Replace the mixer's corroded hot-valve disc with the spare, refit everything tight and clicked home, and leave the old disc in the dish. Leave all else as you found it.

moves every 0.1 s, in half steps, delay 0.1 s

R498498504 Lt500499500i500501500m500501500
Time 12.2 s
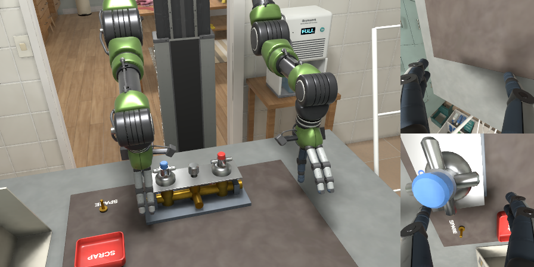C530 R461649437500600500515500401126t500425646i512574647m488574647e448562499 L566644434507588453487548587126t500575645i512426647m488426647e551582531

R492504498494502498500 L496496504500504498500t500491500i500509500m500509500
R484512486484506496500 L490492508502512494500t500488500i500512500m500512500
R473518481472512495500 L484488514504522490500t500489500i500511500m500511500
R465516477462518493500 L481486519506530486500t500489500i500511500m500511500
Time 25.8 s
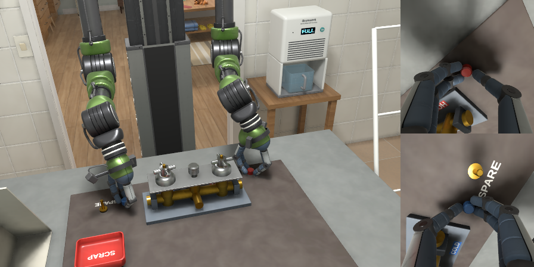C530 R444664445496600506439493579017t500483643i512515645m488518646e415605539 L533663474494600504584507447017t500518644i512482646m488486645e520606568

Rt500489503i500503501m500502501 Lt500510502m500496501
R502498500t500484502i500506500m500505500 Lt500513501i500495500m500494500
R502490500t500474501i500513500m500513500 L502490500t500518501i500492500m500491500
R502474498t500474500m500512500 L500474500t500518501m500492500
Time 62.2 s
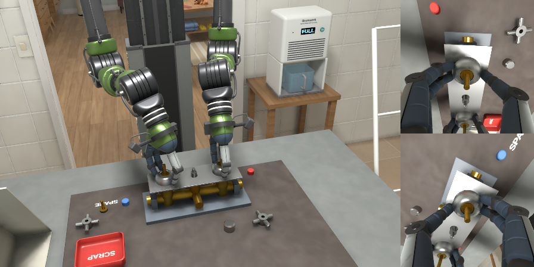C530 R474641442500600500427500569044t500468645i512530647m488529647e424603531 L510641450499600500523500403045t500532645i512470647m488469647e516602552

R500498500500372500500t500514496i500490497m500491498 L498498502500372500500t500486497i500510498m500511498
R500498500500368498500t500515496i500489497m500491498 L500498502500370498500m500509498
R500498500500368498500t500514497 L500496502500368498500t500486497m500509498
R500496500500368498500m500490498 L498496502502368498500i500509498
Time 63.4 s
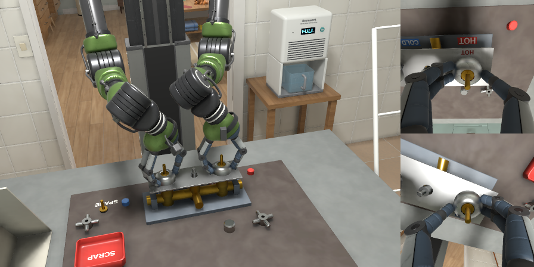C530 R474641442500600500422500437045t500468645i512531647m488530646e429594512 L510641450499600500600501510045t500533645i512470647m488470646e510594533

R500498504500628498500 L500498504498628500500i500497500m500496500
R500498504498630498500i500503500m500503500 L500498504498630500500i500497500
R500498504498630498500m500502500 L502498502498630500500i500498500
R502498502498630500500m500502500 L502498500496630500500
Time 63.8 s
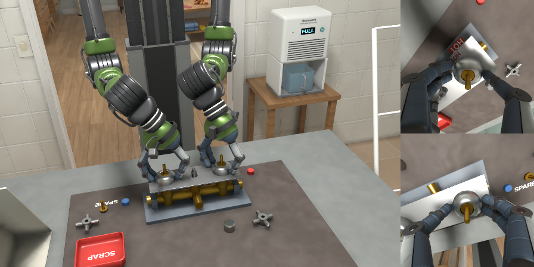C530 R474641442500600501401499516052t500465645i512534647m488534646e425600523 L510641450499600501574502433052t500535645i512466647m488466646e513600544

R502498502498624500500t500504501i500496500m500496501 L502498500496624500500t500496500i500504500m500504500
R502498500496592500500i500495500m500495500 L502498500496592500500t500495500i500505500m500505500
R502498500496554498500t500505500i500495500m500495500 L500498500496556502500
R500498500498524500500t500505500i500495500m500495500 Lt500495500i500505500m500505500
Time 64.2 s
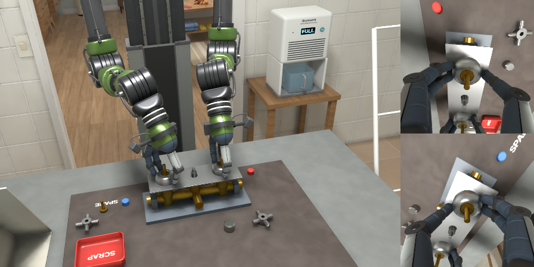C530 R474641442500600500433500574047t500467646i512531647m488531647e424603531 L510641450500600501516500401047t500532645i512469647m488469646e516602551

Rt500503500i500498500m500498500 L500500502t500498500i500502500m500501500
Rt500508498i500495499m500495499 L500500502500502500500t500493498i500506499m500505499
Rt500513497i500491498m500491498 Lt500488497i500510498m500509498
Rt500514496i500490498m500490498 Lt500487496i500511497m500510497
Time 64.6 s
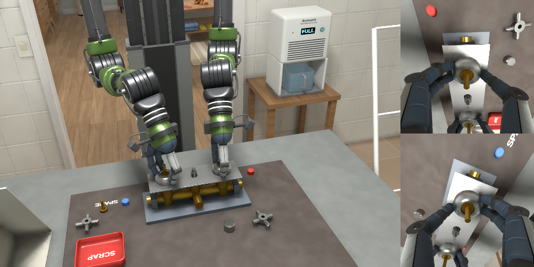C530 R474641442500600500438500578044t500469646i512530647m488529647e424603532 L510641450499600500509500400044t500531645i512469647m488470647e517603552

R498498504500492500500t500514496i500488497m500489497 L500498502500492500500t500487497i500512498m500512498
R498498504500456500500 L500498504500456500500
R498498504500414500500 L500498504500414500500i500512498m500511498
R498498502500384500500t500514496m500490498 L500498504500384500500
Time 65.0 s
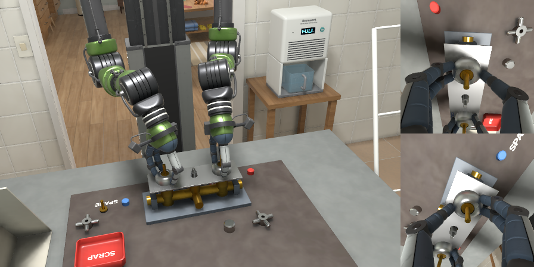C530 R474641442500600500432500573041t500470645i512529646m488528646e424603531 L510641450499600500517500401042t500529645i512470647m488471646e516602552

R498498502500372500500 L500498502500372498500
R498498502500368498500 L500500502500370498500
R500498502500368498500 L500500502500370498500
R500498500500368498500 L500498502502370500500
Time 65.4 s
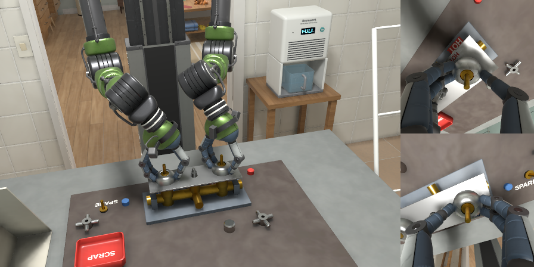C530 R474641443499600500400499499041t500470645i512529646m488528646e425600524 L510641450499600500584501446042t500530645i512471647m488472646e513600545

R500498500500374500500 L500498502502376500500
R500496500502406498500 L500498502502408498500
R502496502502442500500t500511498i500492499m500493499 L498498502502444498500t500490497i500508498m500507498
R502498502t500504500i500497500m500497500 Lt500497499i500503499m500502499
